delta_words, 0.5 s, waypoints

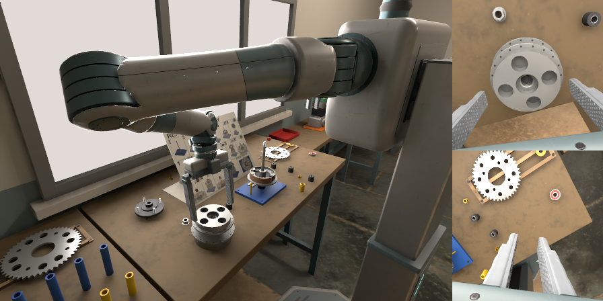R 413 283 1188, 0 100 0, 99 0 15, 31. L -38 465 637, 11 99 -13, 77 0 64, 128. Base. Camera 579, 0 40 92, 100 -1 0

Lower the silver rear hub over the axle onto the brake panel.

R right 0 L left 2 down 31 away 2 B500500500
